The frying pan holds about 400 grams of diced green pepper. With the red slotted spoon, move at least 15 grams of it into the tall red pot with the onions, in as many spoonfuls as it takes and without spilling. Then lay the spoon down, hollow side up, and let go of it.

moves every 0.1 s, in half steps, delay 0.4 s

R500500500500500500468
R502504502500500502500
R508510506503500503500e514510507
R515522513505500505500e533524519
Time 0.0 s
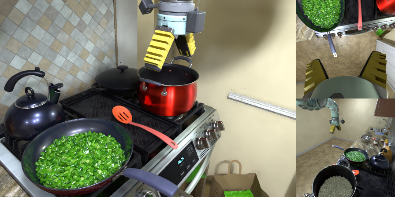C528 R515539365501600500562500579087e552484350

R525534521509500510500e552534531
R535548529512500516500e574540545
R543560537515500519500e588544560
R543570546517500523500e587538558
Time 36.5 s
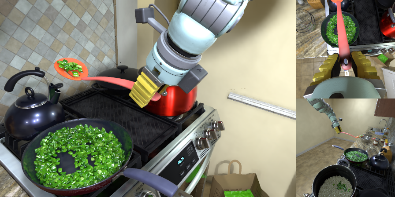C528 R503546344461585537558492581023e539489360

R523510556486518493500
R524510558486516493500
R522512561487516495500
R523510565488518494500e519498567
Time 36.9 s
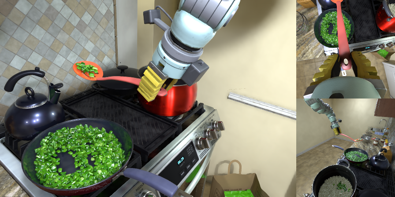C528 R507548353468589533567496575023e541491371

R526508568491518496500e521494567
R528508568491516496500
R532506569493514497500
R534506568495514497500
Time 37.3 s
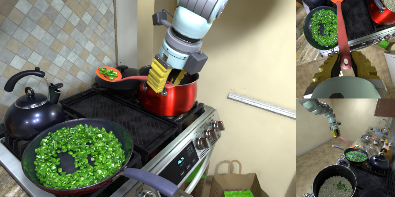C528 R513550366477593527575500566023e545491386

R536504570496514499500
R536502570496512499500
R541504571498512498500e543478552
R541504573500512498500
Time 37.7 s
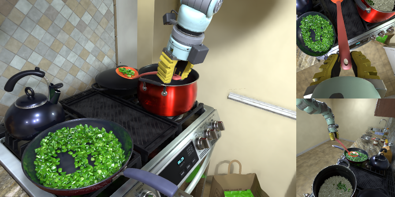C528 R520551381482596524583501556023e553490399

R541502573501508496500
R543502570504504489500
R542504560508494480500e505472532
R538506549510486473500
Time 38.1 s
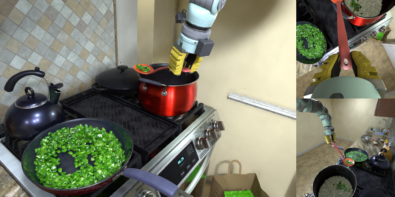C528 R528552396486596522587502549023e563485410

R532504540510482471500
R526504533509480469500
R525502529511478469500
R523502530511478469500
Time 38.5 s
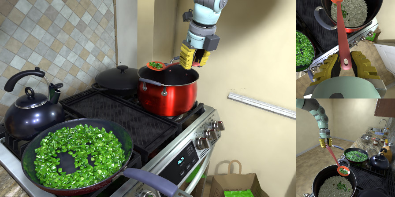C528 R538553409498597526585488552023e565480417

R523502530511478469500
R523500530512478471500
R522500526510476473500
R522500526510474473500
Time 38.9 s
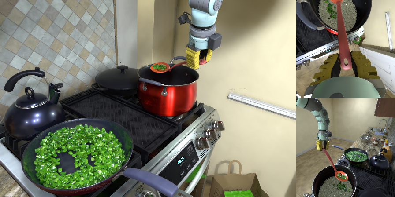C528 R543554416515593534570466563023e560480418

R523498528513474475500e484508500
R522498524513472477500e485508499
R521496522514470478500
R520496524514472478500
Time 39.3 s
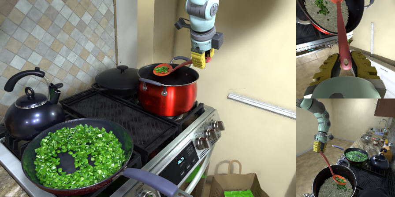C528 R548554422527585545548448570023e556482419

R518496525511472477500
R514494524511470477500
R514492526514472478500
R512490526514472478500
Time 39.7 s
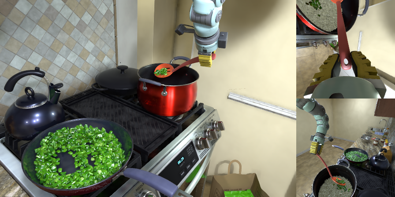C528 R553553428530575559523434572023e554484418

R510490524512472479500
R508490525512474479500
R504492520511478483500
R503494512506486488500
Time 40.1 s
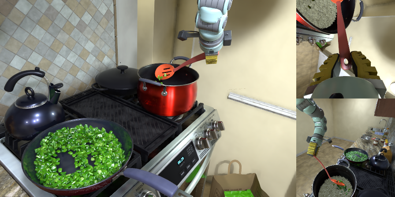C528 R556552434527564571495427568023e554486418

R501498506503494495500
hold
R500500500500500500500
hold
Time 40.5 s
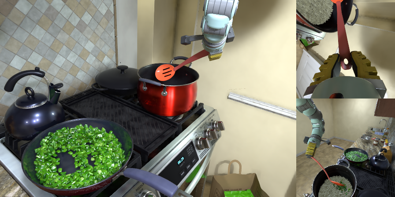C528 R557550438523556579476424561022e554487418

hold
R497498495498504502500
R493496487495510505500
R485492479492520510500
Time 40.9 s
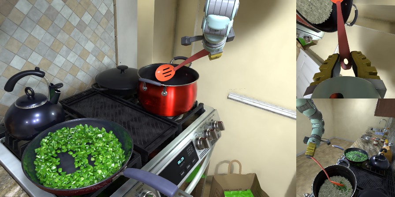C528 R557550438523556580475424560022e554488418

R479488472491528514500e479478499
R474486469491532516500
R472486467491532516500
R469484470489532517500
